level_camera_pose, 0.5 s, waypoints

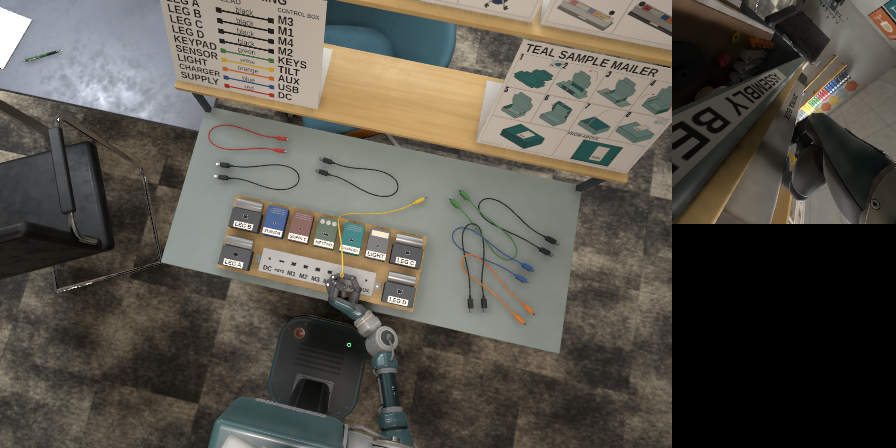R 7 1226 64, -3 4 100, -100 9 -3, 0, tips 15 37 106, 18 57 108, 6 45 63, -10 43 56, -22 42 51. Base. Camera 2155, -1 99 16, 100 1 0
R502806266497504600400509497000t500500500i500500500m500500500r500500500l500500500 B500500500

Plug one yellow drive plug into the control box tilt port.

R503809265498504600401510497000t506522484i505477482l501500500
